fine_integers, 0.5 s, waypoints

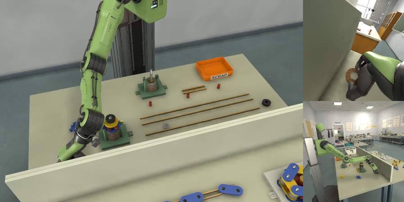R 494 -682 830, 25 -11 -96, -37 -93 1, 30, tips 16 16 108, 16 78 108, 6 44 67, -10 41 59. Base. Camera 1088 -768 1749, -55 42 -72, 61 79 -1
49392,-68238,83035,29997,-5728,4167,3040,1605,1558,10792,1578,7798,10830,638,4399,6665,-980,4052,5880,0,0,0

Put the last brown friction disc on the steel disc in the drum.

52252,-64287,87432,29324,-1147,4726,1543,1554,1921,10725,1600,7440,10759,638,4499,6425,-981,4173,5658,8,0,-2
